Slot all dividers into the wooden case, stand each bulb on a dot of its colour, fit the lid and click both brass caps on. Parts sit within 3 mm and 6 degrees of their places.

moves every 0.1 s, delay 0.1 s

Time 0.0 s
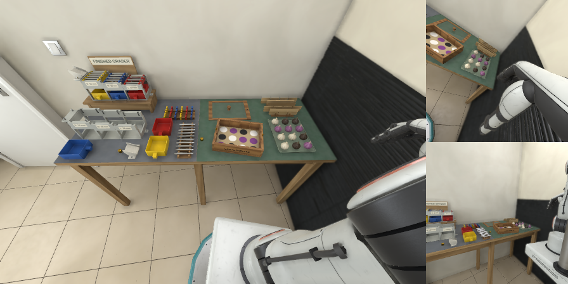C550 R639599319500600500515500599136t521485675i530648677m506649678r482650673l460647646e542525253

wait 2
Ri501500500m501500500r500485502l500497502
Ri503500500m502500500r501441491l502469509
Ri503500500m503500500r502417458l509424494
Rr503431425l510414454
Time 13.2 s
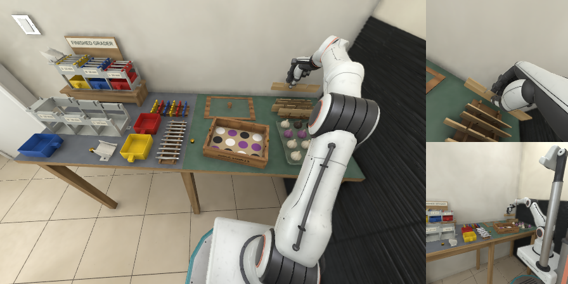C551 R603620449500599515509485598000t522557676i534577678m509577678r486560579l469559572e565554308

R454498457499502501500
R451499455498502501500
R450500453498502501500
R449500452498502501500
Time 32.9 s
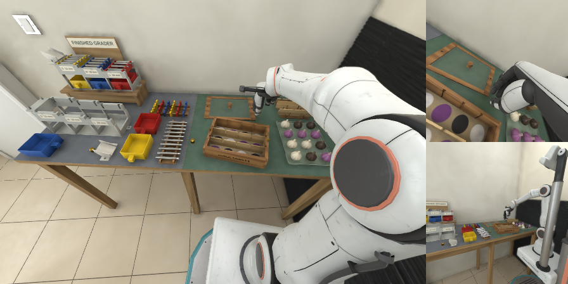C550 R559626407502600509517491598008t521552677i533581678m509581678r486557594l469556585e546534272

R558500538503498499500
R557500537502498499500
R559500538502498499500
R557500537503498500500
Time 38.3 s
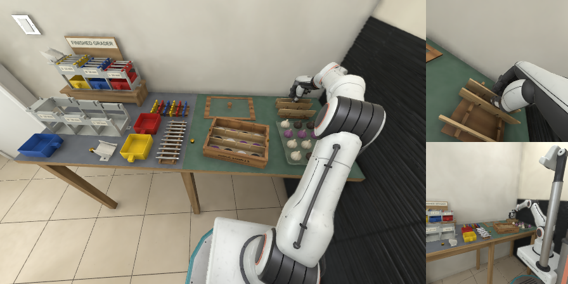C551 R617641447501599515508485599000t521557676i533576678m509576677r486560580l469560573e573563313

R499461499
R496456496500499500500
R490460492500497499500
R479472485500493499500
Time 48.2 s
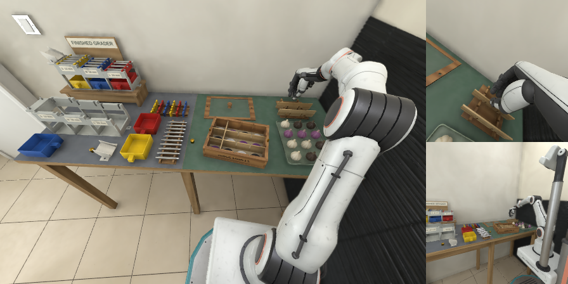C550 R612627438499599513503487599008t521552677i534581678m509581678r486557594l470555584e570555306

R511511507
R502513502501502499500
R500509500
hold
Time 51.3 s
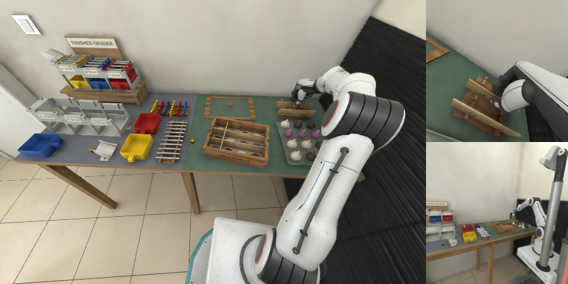C550 R616642439501599515508485599000t521556676i534576678m509576678r486557591l470556582e572556308

Ri496487495r500500496l501501496
Rr500500496
Ri497487495r500501496l500501497
R499498499r500501496l500501497
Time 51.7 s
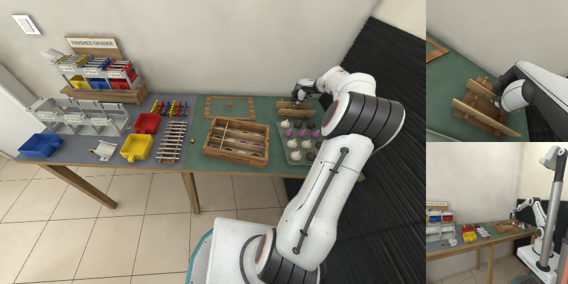C550 R616642439501599515508485599000t521557676i533576678m509576678r486557586l470557577e572556308

R499493499
R500485499r499501496l500501497
R500471499
R499461499
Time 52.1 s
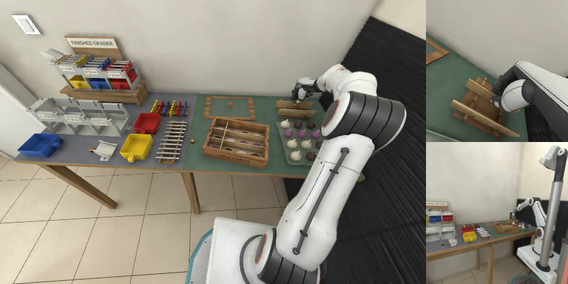C550 R616638439501599515508485599000t521557676i534576678m510576678r486558582l470558574e571555306

R496456496500498499500r500502499l500501499
R491460492499496499500
R481472484499492499500
R470486476500487500500r499502499
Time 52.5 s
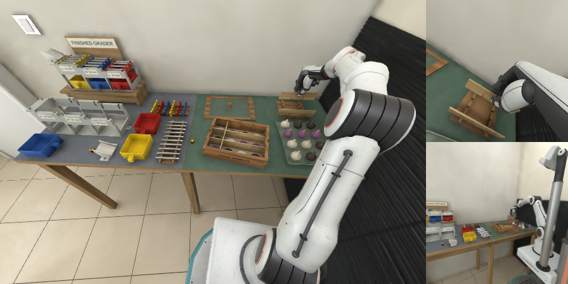C550 R613621437502599515503485599000t521557676i534576678m510576678r486560580l469559573e568551302

R460495468500482500500
R454499463500479499500
R450500460500478499500
R447501458499476499500
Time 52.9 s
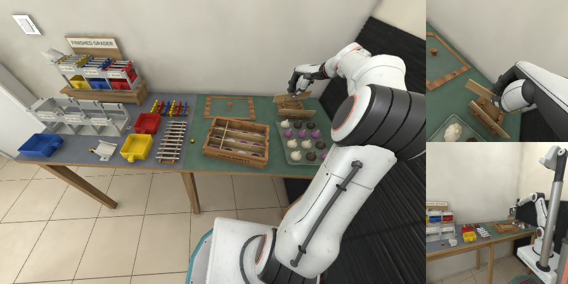C550 R596619423500599516477484596000t521557676i534576678m510576678r485561580l469559572e561541289

R448500458499476499500
R447500458498476500500
R447500458498476500500
R448500458498476500500
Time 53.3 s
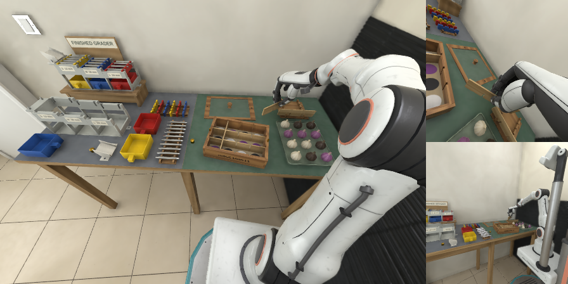C550 R573619405498599516445485582000t521557676i534576678m510576678r485561580l469559572e554536278

R449500459498477500500
R449500459498476500500
R447500458498476500500
R448500458499476500500
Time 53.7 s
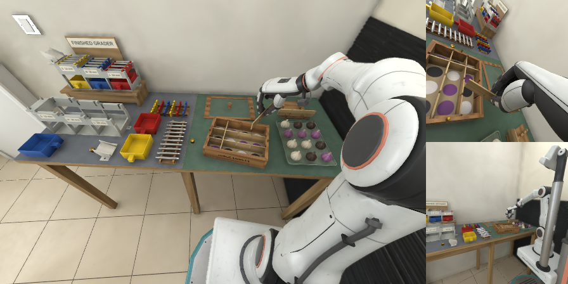C550 R552619387495599515420487558000t521557676i534576678m510576678r485561580l469559572e548533268

R452500461499478500500
R457500466498480500500
R465502472498484500500
R474504479498488500500
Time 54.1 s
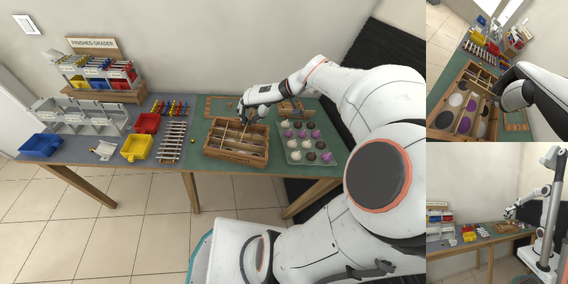C550 R532619372493599513406490531000t521557676i534576678m510576678r485561580l469559572e544532260

R485508488498493501500
R494511495
R499508498499499501500
R500503499
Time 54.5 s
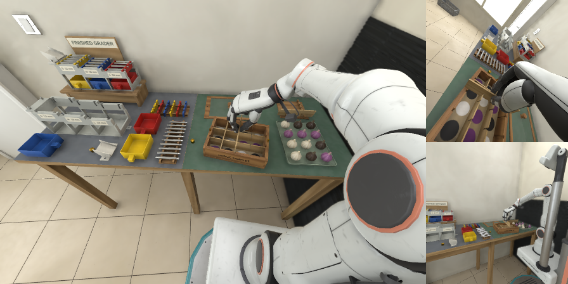C550 R526622367493599511403490523000t521557676i534576678m510576678r485561580l469559572e544532260

hold
hold
hold
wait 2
R502500499
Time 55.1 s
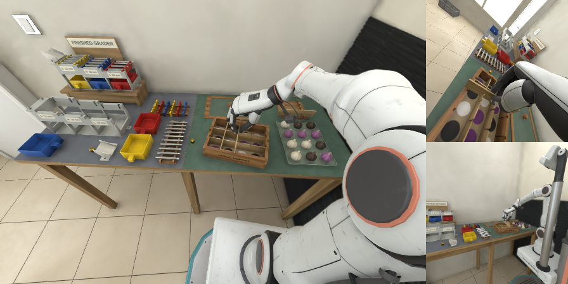C550 R526623367492599511403490523000t521557676i534576678m510576678r485561580l469559572e544532261

hold
hold
R500499500
hold
hold
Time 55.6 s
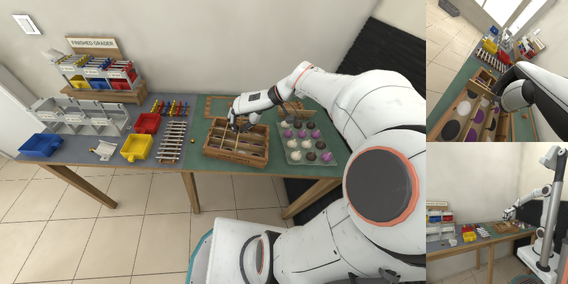C550 R527623367492599511403490523000t521557676i534576678m510576678r485561580l469559572e544532261

hold
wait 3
R501500505500501499500
R502502510500501497500
R502504509
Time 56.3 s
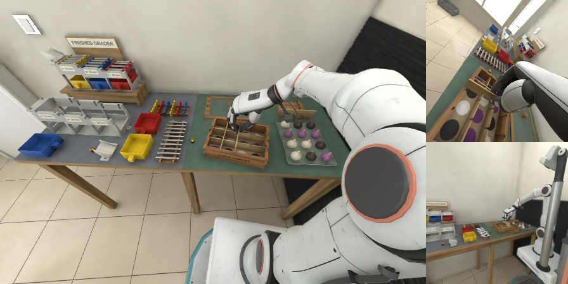C550 R527623369494599511403492524000t521557676i534576678m510576678r485561580l469559572e545532263

R502504505
R501506502
R501508500
R500510499
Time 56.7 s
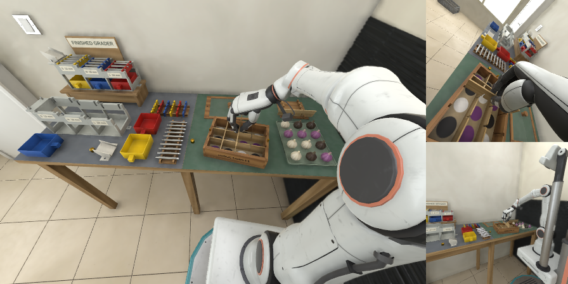C550 R527626371495599511403493524000t521557676i534576678m510576678r485561580l469559572e545533265

R500509499
R500506499500501500500
R501503499498501501500
R501504500495500502500
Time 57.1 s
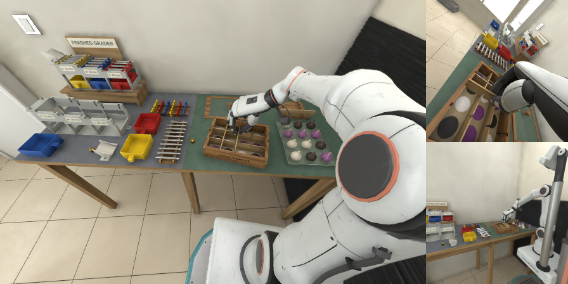C550 R527629371495599510403492525000t521557676i534576678m510576678r485561580l469559572e545533266

R501506503493500502500
R501509502494500501500
R501512500
R500516500
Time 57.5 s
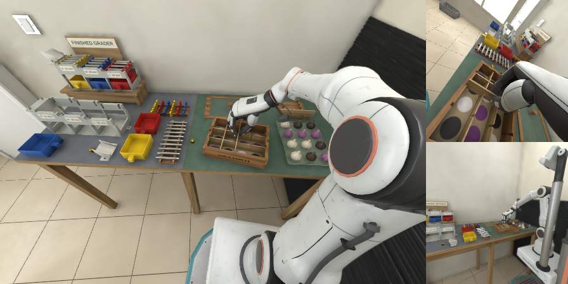C550 R527634371493600502403493525000t521557676i534576678m510576678r485561580l469559572e547534273

R500520500
R501519499
R500514499
R500507499
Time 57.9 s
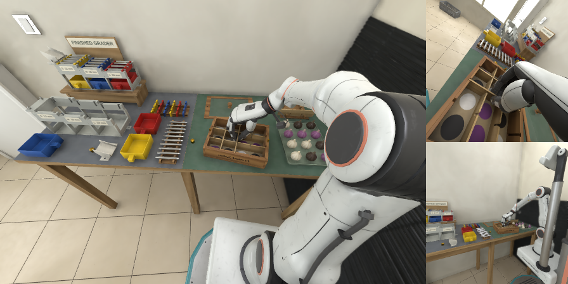C550 R527641371493600502403493525000t521557676i534576678m510576678r485561580l469559572e547535276

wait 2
Rt502519493i498491496m499491496
Rt501507498i499497499m500497499
Rt500499500i500501500m500501500
Rt500499500i500501500m500501500
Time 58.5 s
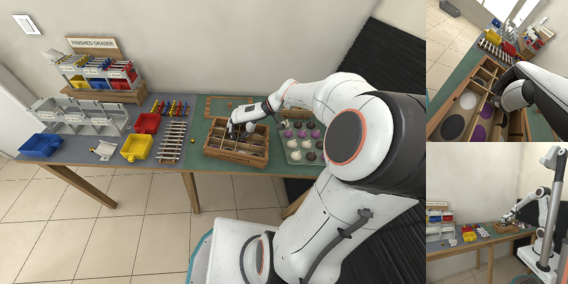C550 R527642372493600502403493525000t521555676i534577678m510577678r485561580l469559572e547535276

Rt500498500i500502500m500502500
Rt500498500i500502500m500502500
Ri500502500
Ri500502500m500502500r500500501l500500501
R501498499i500502500r500500504l500500504
R501493499m499501500r500499506l501497507
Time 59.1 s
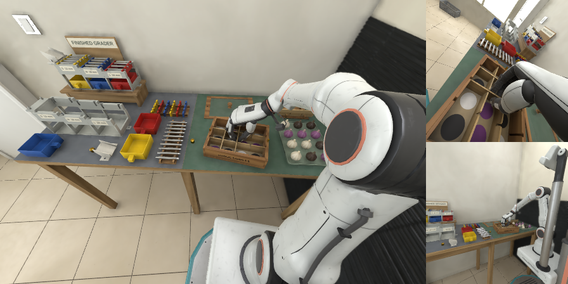C550 R527642371493600502403493525006t521552676i534580678m510580678r485561580l468559573e547535276

R501486500m499501500r500498504l502495506
R501474500t500499500r500497508l501498506
R502466500500501500500l501499505
R509469504500504500500r500499506l500501504
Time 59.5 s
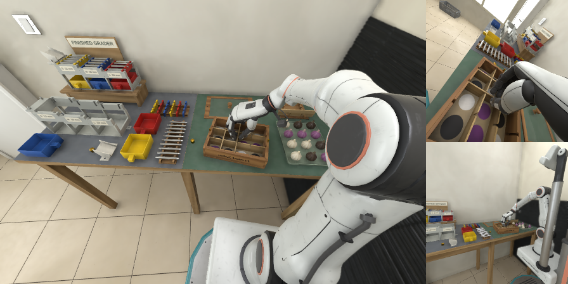C550 R528634372493600502404493525008t521552676i534581678m509581678r486558589l469556581e547534272

R518479509500508501500l501500502
R529489516500513501500r500500502
R539496522501518501500
R548500527501522500500
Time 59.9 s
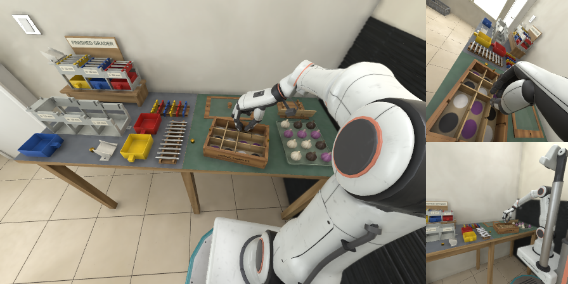C550 R537626377492600504409492540008t521552676i534581678m509581678r486557593l470556584e548534272

R554500530501524500500
R557500532502526500500
R556500531503526500500
R556500531503526499500
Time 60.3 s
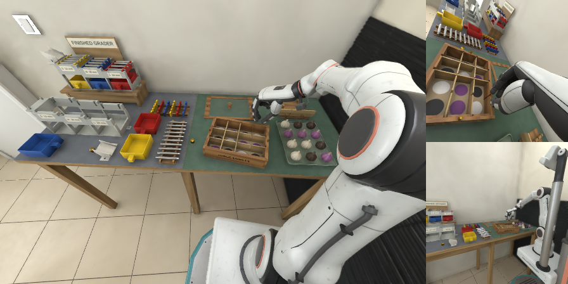C550 R560626391493599507429490570008t521552676i534581678m509581678r486557594l470556584e553536277

R557500532502526499500
R557499532503526499500
R557499532503526499500
R555499532503526499500
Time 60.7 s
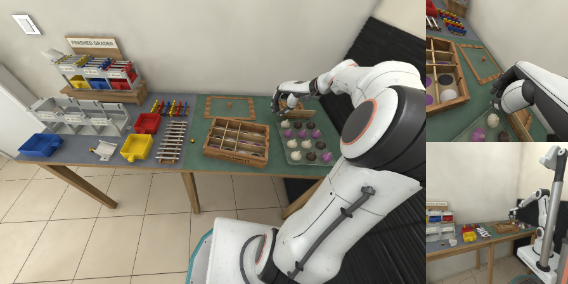C550 R585626405495599510460489591008t521552676i534581678m509581678r486557594l470556584e559539284

R554500531503526499500
R550500529503524499500
R542500524503520499500
R531502518502515498500
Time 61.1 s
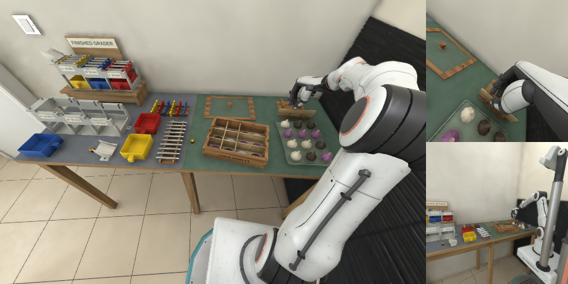C550 R607627419498599513495487599008t521552676i534581678m509581678r486557594l470556584e565544291

R521506512502510498500
R510511507502506498500
R503513502
R499508500
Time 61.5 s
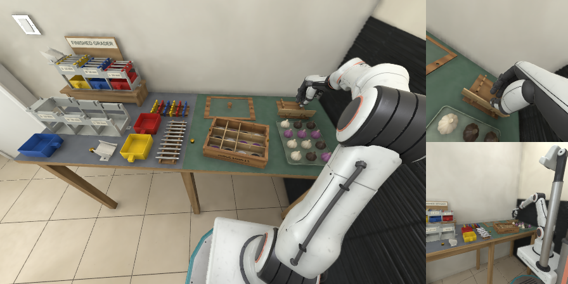C550 R615630423500599514508486599008t521552676i534581678m509581678r486557594l470556584e567546294

hold
hold
hold
hold
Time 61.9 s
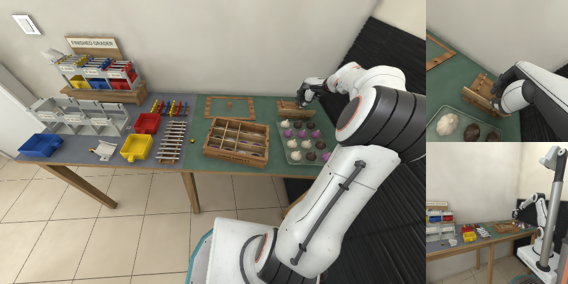C550 R615632424501599515508485599008t521552676i534581678m509581678r486557594l470556584e567546294

hold
R499499499
hold
R499499499
R499499499
hold
R500500499
R500505498
R501511496
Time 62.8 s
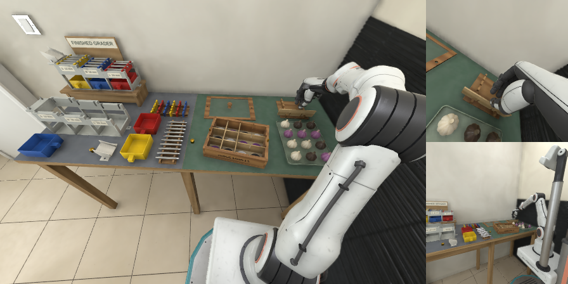C550 R615632424501599515508485599008t521552676i534581678m509581678r486557594l470556584e567546294

R501514496
R500513498499500500500
R499513499
R500512500500500500500
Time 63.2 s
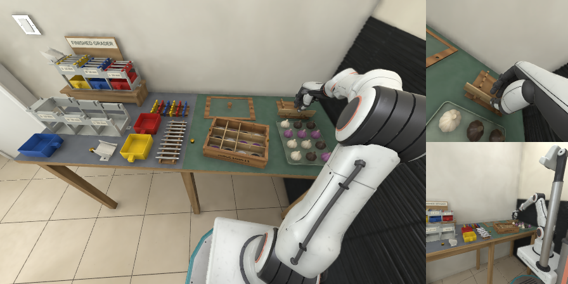C550 R615638423501599514508486599008t521552676i534581678m509581678r486557594l470556584e567547296

R500509500
R500507502
hold
hold
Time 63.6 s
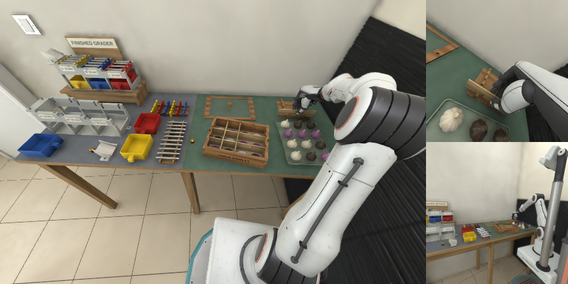C550 R615643423501599514508486599008t521552676i534581678m509581678r486557594l470556584e568548297

hold
Rt501504500i500495500m500495500
hold
Rt500504500i500495500m500495500
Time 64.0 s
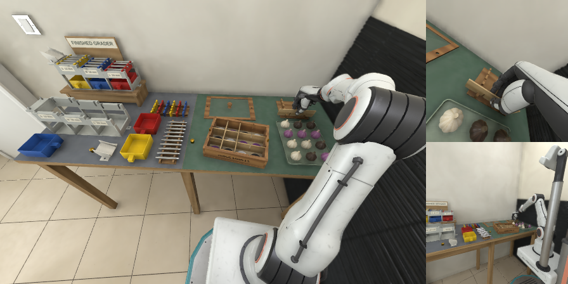C550 R615643423501599514508486599004t521553676i534579678m509579678r486557594l470556584e568548297

Rt500500499i500499500m500499500
Rt501510497i499496498m500496498r500500498l500500499
Rt502520493i497491496m499492495r500500496l500500496
Rt503526490i497488495m499488494r500500496l501501496
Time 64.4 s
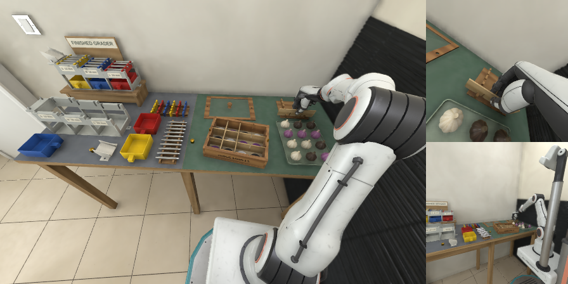C550 R615643423501599514508486599000t521555676i534576678m509577678r486557592l470556584e568548297

Rr500500496l501501496
Ri497487495m499488494r500500496l501501496
Rr500501496
Rr500501496l500501497
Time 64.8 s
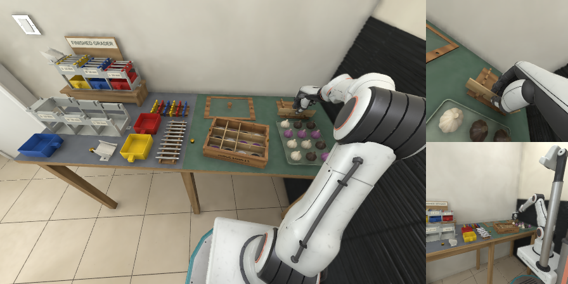C550 R615643423501599514508486599000t521557676i533576678m509576678r486557587l470557578e568548297

Rr500501496l500501497
hold
R500496499r500501496l500501497
R500490499
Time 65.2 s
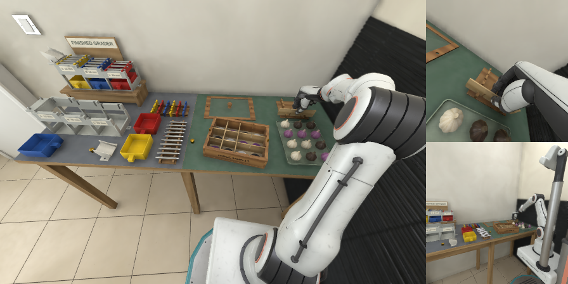C550 R615643423501599514508486599000t521557676i533576678m508576678r486558583l469558575e568548297

R500479499
R500467499r499502499l500501499
R498459498500499500500
R495456496500498500500
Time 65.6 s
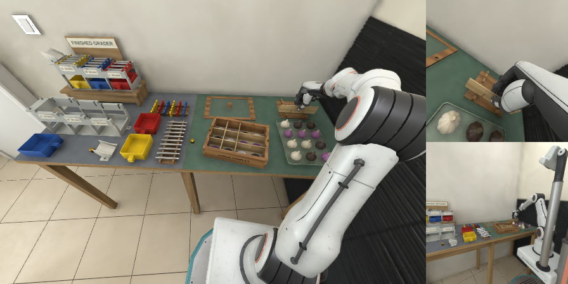C550 R615632423501599514508485599000t521557676i533576678m508576677r486560580l469559572e566545294

R488465490500494500500
R479477483500489499500
R470490474500483499500
R461497468500478499500
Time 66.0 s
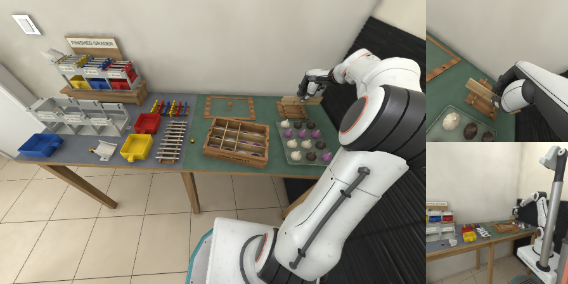C550 R608619418501599515496485599000t521557676i533576678m508576677r486560580l468560572e562541287

R455499462500475499500
R452500460499474499500
R450500459499472499500
R451501460499472499500
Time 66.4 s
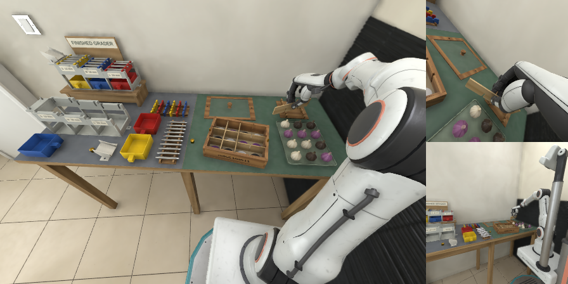C550 R589619402499599516460485590000t521557676i533576678m508576677r486560580l468560572e556536276

R450501459498472500500
R451500459498472500500
R451500459498472500500
R450500459498472500500
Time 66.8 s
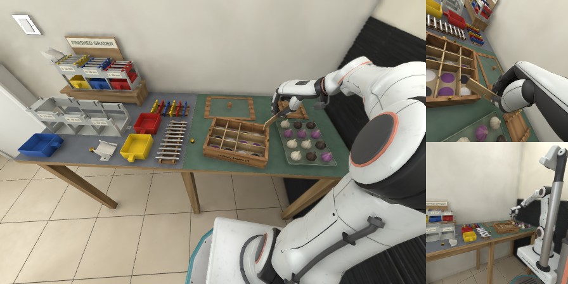C550 R568619384496599515426487566000t521557676i533576678m508576677r486560580l468560572e550533267

R453500462498474500500
R457500465498476500500
R465502471498480500500
R472503477498484500500
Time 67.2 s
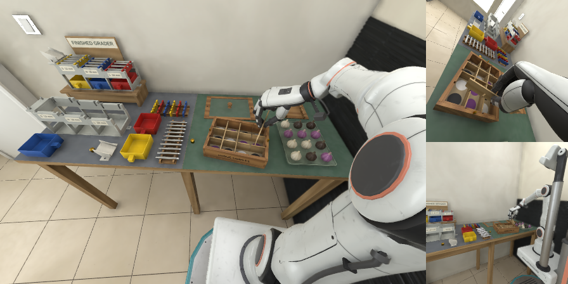C550 R548619369494599513407489535000t521557676i533576678m508576677r486560580l468560572e546532261

R482506486499490501500
R491510492499495501500
R497510497
R499505499499499501500t502523491r500501499
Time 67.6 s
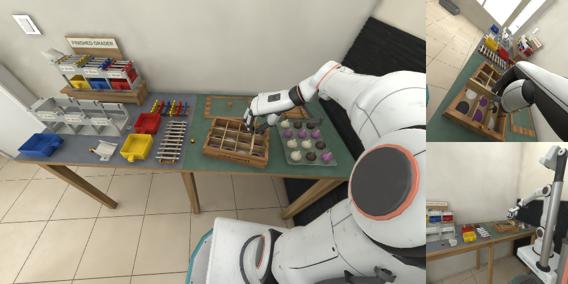C550 R542622363493599512403490523000t521557676i533576678m508576677r486560580l468560572e545532260

hold
hold
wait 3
R501500500
hold
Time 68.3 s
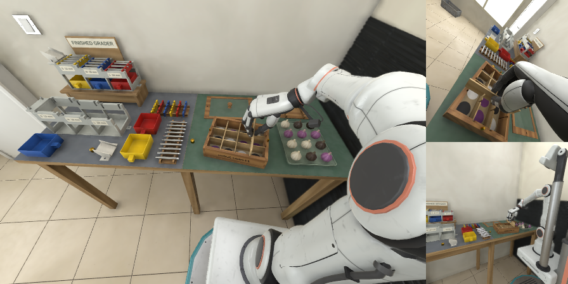C550 R542623363492599511403490523000t521557676i533576678m508576677r486561579l468560572e545532261

hold
hold
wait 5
R502501505
R504504510
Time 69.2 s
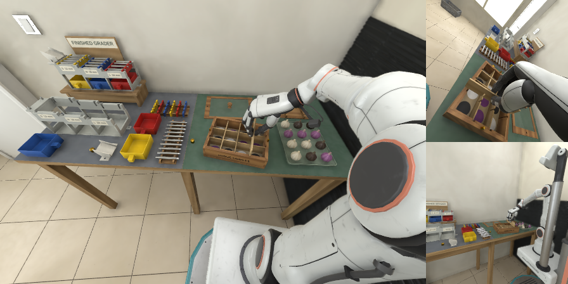C550 R542623364492599511403490523000t521557676i533576678m508576677r486561579l468560572e546532262

R504505510
R502505505
R501506501
R500508500
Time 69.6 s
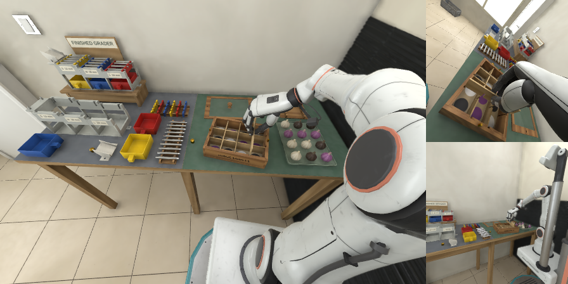C550 R543626367492599511403490523000t521557676i533576678m508576677r486561579l468560572e547533266

R500509499
R500509499
R500506499499501500500
R500503499497500500500
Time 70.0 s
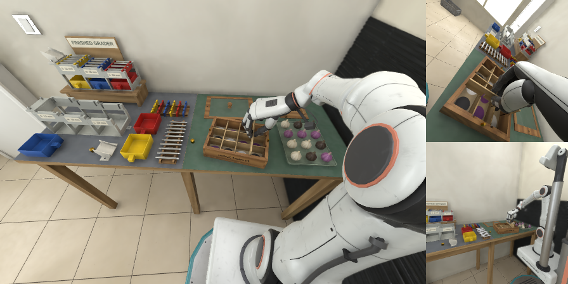C550 R543630367492599510403490523000t521557676i533576678m508576678r486561579l468560572e548533267

R501504501495500501500
R501507503493500502500
R501510502495500501500
R501511501
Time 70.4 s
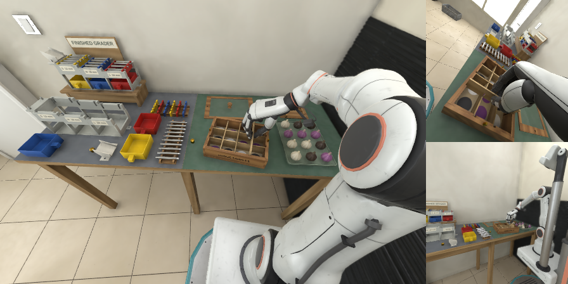C550 R543633368491600502403490524000t521557676i533576678m508576677r486561579l468560572e550534273

R500516499500500500500
R500521499
R500520499
R500513499
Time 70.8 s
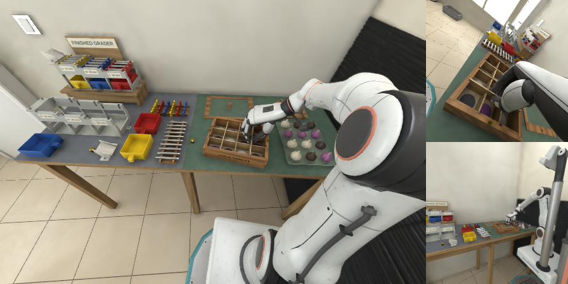C550 R543641368490600502403490524000t521557676i533576678m508576677r486561579l468560572e551535276

R500506499
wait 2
Rt501512496i499494498m500494497
Rt500501500i500499500m500499500
Rt500499500i500501500m500501500
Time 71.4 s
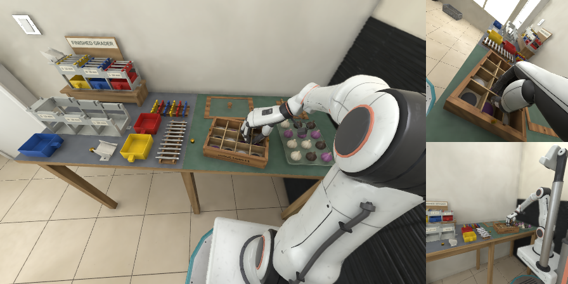C550 R543642368491600502403490524000t521556676i533577678m509577678r486561579l468560572e551535277

Rt500499500i500501500m500502500
Rt500499499i500502499m500502499
hold
Rt500499500m500501500
